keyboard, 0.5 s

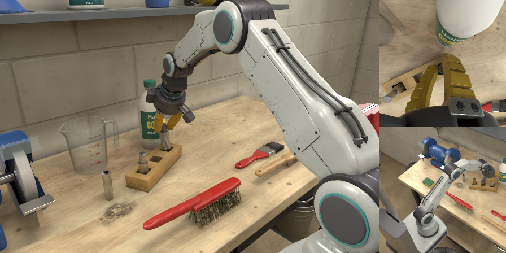R -89 370 864, -24 88 42, 53 -24 81, 20. Camera 480, 0 40 92, 100 1 0

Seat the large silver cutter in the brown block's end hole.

> d5 f10 s8 i7 j4 x8
